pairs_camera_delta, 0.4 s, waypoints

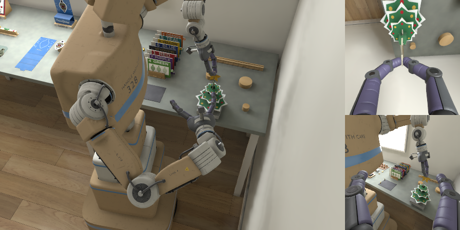R 74 -55 1216, -19 -71 68, 98 -19 8, 126, tips 0 -74 146, 0 74 147. L 184 -189 1515, 39 70 60, 33 -72 61, 0, tips 0 7 145, 0 -7 146. Base. Camera 1293, 0 -64 -77

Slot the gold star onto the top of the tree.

R: position x=+0 y=+0 z=+0 | L: position x=+1 y=+9 z=+11 rotation rx=-0.5 ry=-0.1 rz=+0.0 thumb thumb_x=+0 thumb_y=-12 thumb_z=-6 index index_x=+0 index_y=+18 index_z=-9 | base forward=+0 left=+0 turn_left=+0.0
